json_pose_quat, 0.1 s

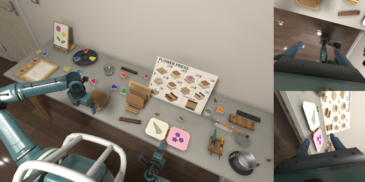R 439 -150 87, 94 2 -34, 34 1 94, 70. L 372 284 289, 0 0 -100, 0 -100 0, 110. Base. Camera 44 -142 1046, 57 24 -78, 43 -90 4
{"right": {"position": [0.439, -0.150, 0.087], "rotation": [0.403, 0.573, 0.583, 0.412], "gripper": 0.070}, "left": {"position": [0.372, 0.284, 0.289], "rotation": [0.000, 1.000, 0.001, 0.000], "gripper": 0.110}, "base": [0.000, 0.000, 0.000]}

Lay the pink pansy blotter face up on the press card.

{"right": {"position": [0.467, -0.193, 0.080], "rotation": [0.377, 0.589, 0.601, 0.387]}}
